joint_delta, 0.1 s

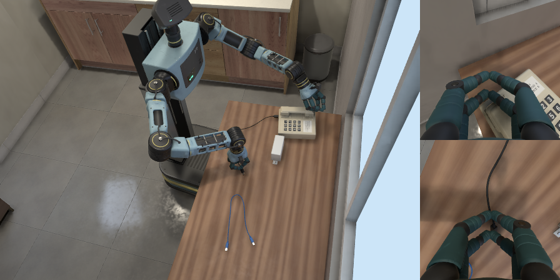R joints 86 66 -102 109 87 -76 -2, 430 -285 41, -4 4 -100, 71 71 0, 0, tips 19 -3 132, 19 8 133, -19 5 128, -19 -5 128. L joints 49 18 -42 73 34 -59 103, 695 102 87, 66 -25 -71, -35 -94 1, 0, tips 19 5 130, 19 -8 130, -19 -8 131, -19 4 127. Torso joints 582. Base. Camera 829 -1070 1422, -33 50 -80, 91 40 -13

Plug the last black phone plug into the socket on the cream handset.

R487488495498490514512500t500528482i500461470m500474482r500526482 L496497496491492513500500t500499500i500503499m500503499r500502502 B500500500
